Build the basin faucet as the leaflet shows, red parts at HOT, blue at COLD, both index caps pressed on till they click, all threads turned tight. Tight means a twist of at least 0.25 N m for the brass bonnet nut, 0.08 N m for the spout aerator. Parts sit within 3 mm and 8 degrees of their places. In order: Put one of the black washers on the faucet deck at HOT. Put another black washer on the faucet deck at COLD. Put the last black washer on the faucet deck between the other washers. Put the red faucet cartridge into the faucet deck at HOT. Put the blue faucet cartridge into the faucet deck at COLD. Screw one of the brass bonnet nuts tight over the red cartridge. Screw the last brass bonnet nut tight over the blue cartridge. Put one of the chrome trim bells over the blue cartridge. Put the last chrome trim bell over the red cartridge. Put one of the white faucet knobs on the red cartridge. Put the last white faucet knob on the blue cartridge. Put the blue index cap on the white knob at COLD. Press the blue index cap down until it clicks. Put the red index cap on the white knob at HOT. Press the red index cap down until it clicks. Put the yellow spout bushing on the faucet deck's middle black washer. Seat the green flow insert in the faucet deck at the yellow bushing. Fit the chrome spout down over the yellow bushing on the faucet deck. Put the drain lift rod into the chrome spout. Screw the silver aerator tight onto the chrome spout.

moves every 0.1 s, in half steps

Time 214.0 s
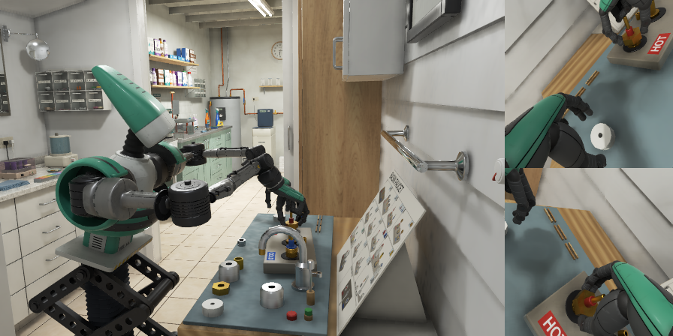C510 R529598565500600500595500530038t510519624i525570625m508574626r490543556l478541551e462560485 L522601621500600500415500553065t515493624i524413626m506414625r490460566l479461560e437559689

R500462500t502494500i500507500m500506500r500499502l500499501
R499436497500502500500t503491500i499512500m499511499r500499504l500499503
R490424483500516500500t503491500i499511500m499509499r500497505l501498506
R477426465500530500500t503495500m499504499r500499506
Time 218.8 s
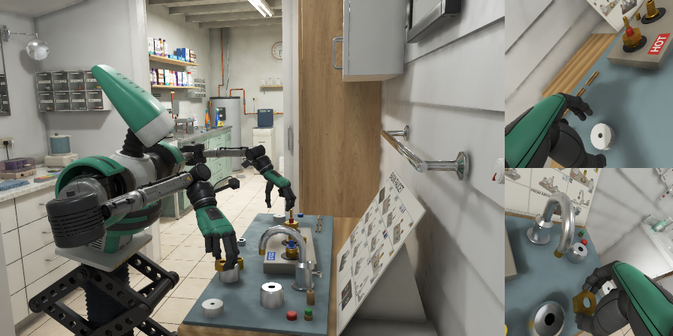C510 R481595487501600500556499417034t515521624i524570625m507570625r490540559l479539554e414555441 L522601621500600500415500553065t515493624i524413626m506414625r490460566l479461560e437559689

R531434564499460502500e543470517
R549442567500460500500l500501499e551468523
R565446565500460500500r499501498l500501499e557470529
R581454560500462500500e562478533
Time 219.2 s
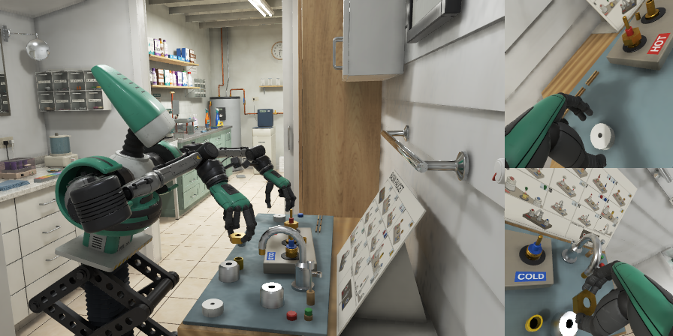C510 R491584501500600499577500436034t515521624i524570625m507570625r490542557l479540552e425549446 L522601621500600500415500553065t515493624i524413626m506414625r490460566l479461560e437559689

R592462556500464500500e561480537
R600474551503466499500r500502499l500501499
R605480544501466498500
R607496538501466498500
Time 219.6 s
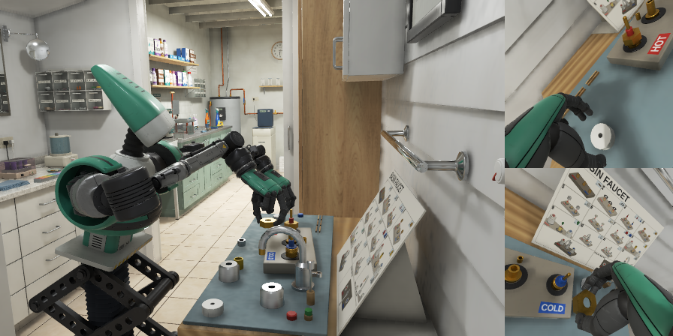C510 R512578511499600499590500457034t515521624i524570625m507570625r490543556l478541551e437546454 L522601621500600500415500553065t515493624i524413626m506414625r490460566l479461560e437558689

R603510534501466498500
R573532523501474498500
R539544511501484498500e510516506
R513536501501492498500
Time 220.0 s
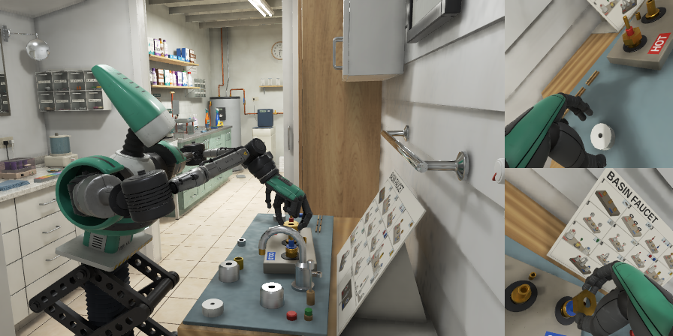C510 R525584515499600499596500472034t515521624i524570625m507570625r490543556l478541551e445549460 L523601621500600500415500553065t515493624i524413626m506414625r490460566l479461560e437559689

hold
R498502499
hold
hold
hold
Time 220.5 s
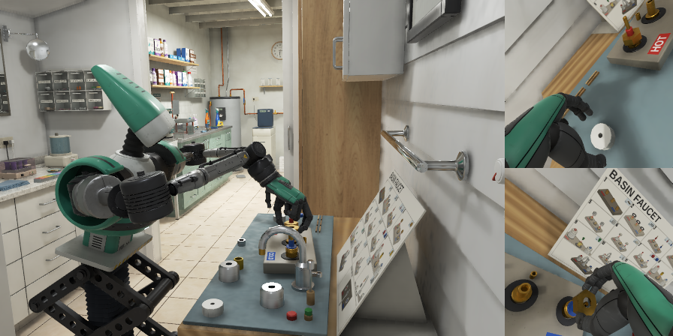C510 R525585515500600500596500473034t515521624i524570625m507570625r490543556l478541551e444549459 L522601621500600500415500553065t515493624i524413626m506414625r490460566l479461560e437559689

R500508496501500498500
R498520495
R500530496
R501530498
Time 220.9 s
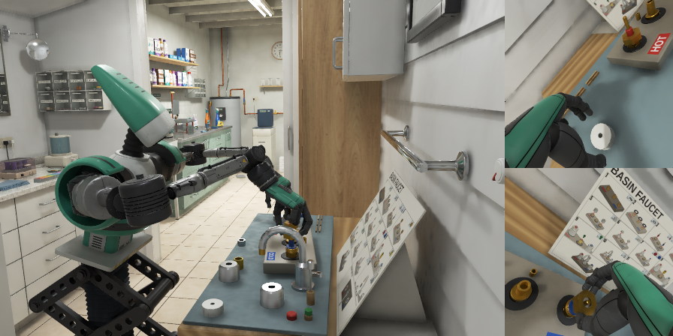C510 R525589514501600500596499473034t515521624i524570625m507570625r490543556l478541551e444551458 L522601621500600500415500553065t515493624i524413626m506414625r490460566l479461560e437559689

R500526500
R498522499
R498518499
R500514500
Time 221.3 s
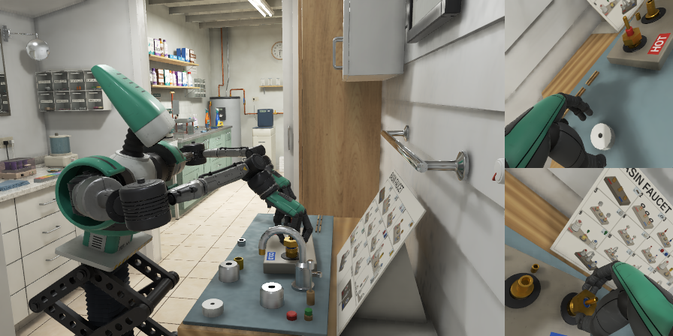C510 R525594514501600500596499473034t515521624i524570625m507570625r490543556l478541551e443553458 L522601621500600500415500553065t515493624i524413626m506414625r490460566l479461560e437559689

R500512500
R500512500
R498510499
R498508499
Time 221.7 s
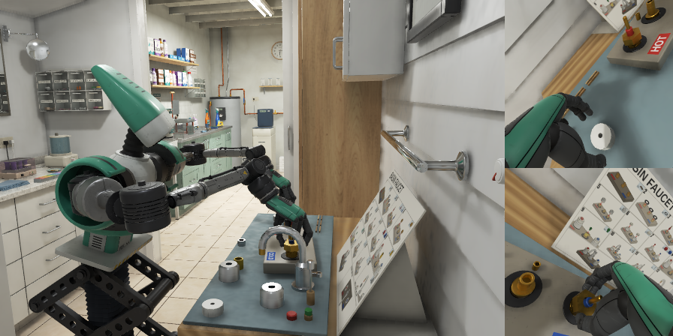C510 R525597514501600500596499473034t515521624i524570625m507570625r490543556l478541551e443555458 L522601621500600500415500553065t515493624i524413626m506414625r490460566l479461560e437559689

R500504500
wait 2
R500504500t501507499i500496499m500497499
Rt500501500i500501500m500500501
R501500498500502504500t500499500m500501500
R504496501503500510500t500499500i500502500m500502500
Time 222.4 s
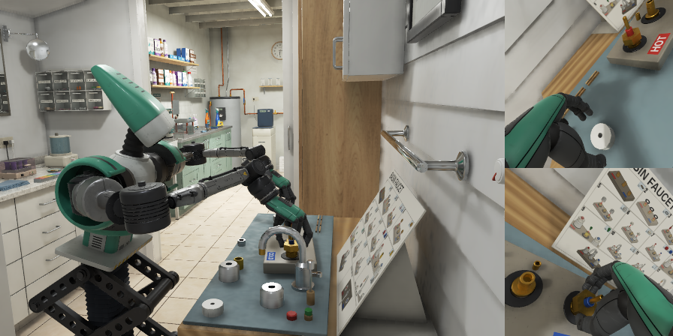C510 R525597514500600500596500472037t515519624i524571625m507571625r490543556l478541551e444555458 L522601621500600500415500553065t515493624i524413626m506414625r490460566l479461560e437559689

R523502511503496519500t500498500i500502500m500502499
R545510522506492524500t500498500i500503500m500503500
R554510521504490517500t501496500i500507500m500507500r500498504l500500502e540496546
R550506509501490507500r500499503l500499503
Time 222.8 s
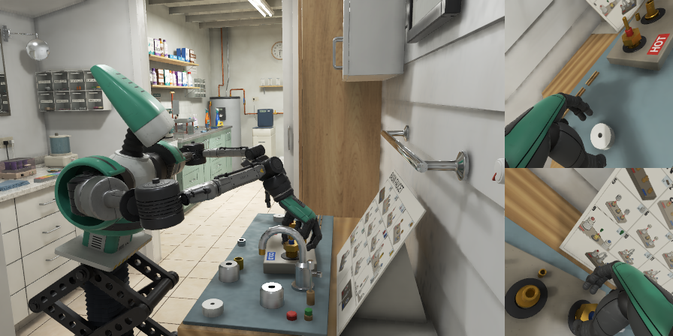C510 R531598518487599503596514477050t515510624i524575625m507575625r490543556l478541551e450555465 L522601621500600500415500553065t515493624i524413626m506414625r490460566l479461560e437559689

R541500488500488500500t500503500r500498507l501498506
R531500471501488498500r500500504l500499504
R516498459501488498500t497506500r500500504l500500503
R501500453500490500500t492505499r500500502l500500502
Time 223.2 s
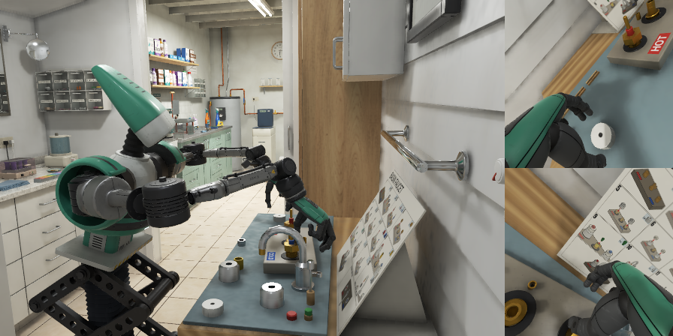C510 R538598515486599502598514485050t524514624i524579625m507579625r490542563l478540557e452555467 L522601622500600500415500553065t515493624i524413626m506414625r490460566l479461560e437559689

R482502454500488500500t488501499r500500502
R465502464500488500500t487495500l501500502
R453504488500488500500t491489501r500499501
R455500510500488500500t496488501r500499501l501500501
